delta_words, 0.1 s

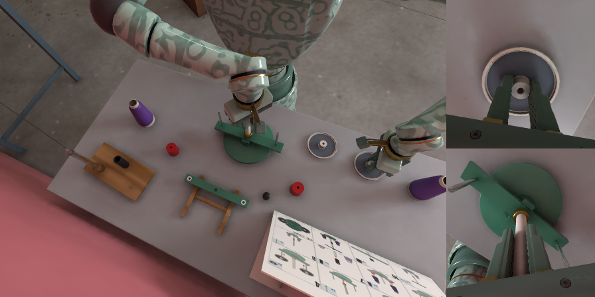R 23 614 317, 2 100 0, -88 2 -48, 15. L 388 731 225, -1 100 0, 41 0 91, 20. Base. Camera 748, -7 93 37, 100 8 0

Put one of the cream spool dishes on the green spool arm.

R left 5 down 4 away 2 tipaway 1 cw 28 close 7 L left 1 close 9 B500500500
